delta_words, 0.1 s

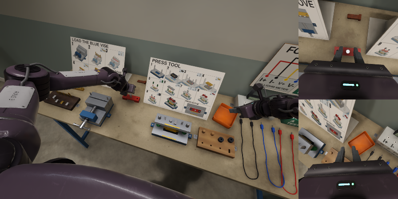R 418 573 373, -20 84 50, 93 0 37, 23. L -126 678 587, 14 85 50, 96 0 -27, 34. Base. Camera 1618, 0 80 60, 100 0 0

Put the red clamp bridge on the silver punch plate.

R right 0 close 1 L right 1 down 17 near 1 tipaway 0 B500500500
